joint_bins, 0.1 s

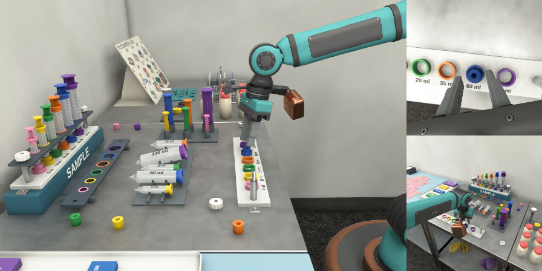R joints 24 -12 117 5 64 158, 533 -192 58, 21 -1 -98, -6 -100 0, 36. Camera 941 641 430, -29 -88 -36, -94 33 -4

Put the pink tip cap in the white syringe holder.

132 130 120 134 139 91 83
